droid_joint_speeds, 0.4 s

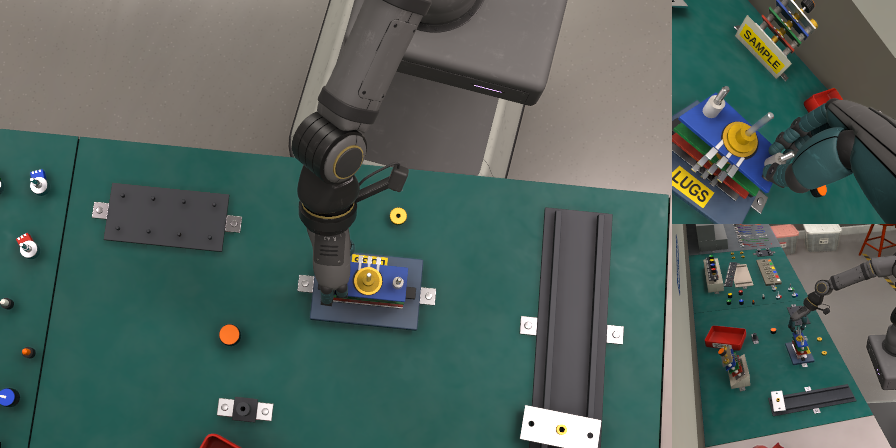R joints -24 9 -34 113 38 29 -46, 513 -12 94, 0 4 -100, 99 17 1, 9, tips 12 29 105, 18 50 106, 3 51 105. Torso joints 430. Base. Camera 703 50 1344, -20 -6 -98, -27 96 -1

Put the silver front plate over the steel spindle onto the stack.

[-0.17, -0.12, -0.06, -0.23, -0.47, 0.23, 0.58, 0.64, -0.001, -0.030, 0.000, 0.000, 0.027, 0.000, 0.000, 0.030, 0.000, 0.000, 0.000, 0.000, 0.000]
